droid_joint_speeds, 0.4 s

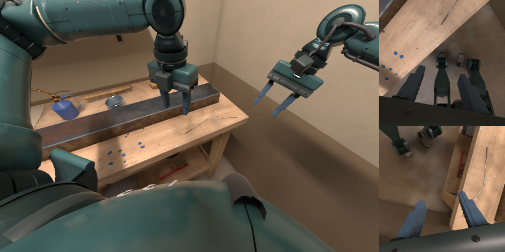R joints 97 34 -84 86 -67 93 -110, 477 -108 1084, -16 28 -95, 29 93 23, 54. L joints 114 45 -93 118 112 -94 64, 364 151 1104, -1 0 -100, -17 -99 0, 56. Torso joints 415. Camera 104 25 1341, 63 21 -75, 32 -95 0

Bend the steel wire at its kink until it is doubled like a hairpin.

[-0.40, 0.11, 0.15, -0.19, 0.37, -0.42, 0.22, 0.60, -0.28, -0.12, -0.19, -0.27, -0.35, 0.21, -0.61, 0.49, 0.000]
